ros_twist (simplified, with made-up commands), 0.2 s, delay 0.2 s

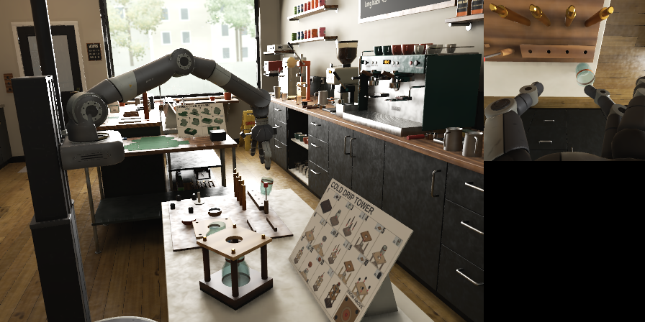R 776 143 965, 6 0 -100, 16 99 1, 78, tips 0 -52 176, 30 125 157, 0 49 178, -30 122 159. Base. Camera 119 -1527 1427, 30 92 -25, 95 -32 -4

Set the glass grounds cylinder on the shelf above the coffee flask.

twist: {linear: {x: 0.060, y: 0.102, z: -0.122}, angular: {x: 0.02, y: 0.01, z: 0.03}}
gripper: {position: 0.077}
thumb: {thumb_x: 0.000, thumb_y: 0.000, thumb_z: 0.000}
index: {index_x: 0.000, index_y: 0.000, index_z: 0.000}
middle: {middle_x: 0.000, middle_y: 0.000, middle_z: 0.000}
ring: {ring_x: 0.000, ring_y: 0.000, ring_z: 0.000}
cmd_vel: {linear: {x: 0.000, y: 0.000}, angular: {z: 0.00}}
